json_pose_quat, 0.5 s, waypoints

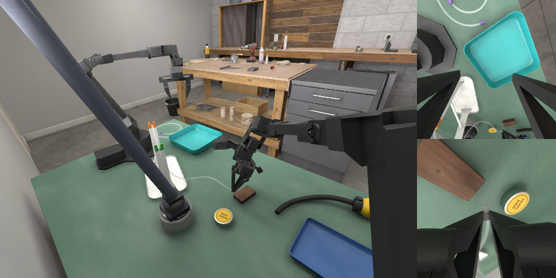R 179 -63 61, -47 4 -88, -64 -70 31, 8. L 272 394 232, -5 -8 -100, 90 -44 -1, 66. Camera -142 -383 502, 51 70 -50, 79 -62 -5
{"right": {"position": [0.179, -0.063, 0.061], "rotation": [0.074, 0.893, -0.379, -0.231], "gripper": 0.008}, "left": {"position": [0.272, 0.394, 0.232], "rotation": [0.020, 0.847, 0.530, -0.042], "gripper": 0.066}}

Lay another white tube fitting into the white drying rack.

{"right": {"position": [0.187, -0.019, 0.021], "rotation": [-0.029, 0.923, -0.325, -0.204], "gripper": 0.000}, "left": {"position": [0.271, 0.394, 0.232]}}
